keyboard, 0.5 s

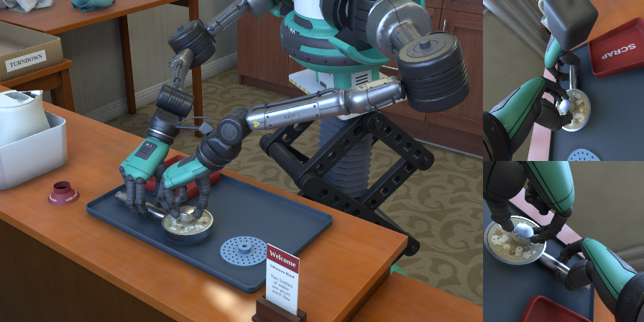R -194 655 1036, -2 100 0, -60 -2 -80, 19, tips 17 30 123, 25 65 124, 11 65 124, -10 42 56, -22 42 51. L -109 622 968, 0 100 -1, 97 0 -24, 27, tips 16 -25 124, 24 -68 126, 6 -66 125, -10 -43 56, -22 -42 51. Base. Camera 680, 0 47 88, 100 1 0

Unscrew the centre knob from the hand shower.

R> x15 L> a1 w1 e42 z14 thumb 0 6 0 index 0 -6 0 middle 0 -11 1 ring 0 2 7 little 0 2 4
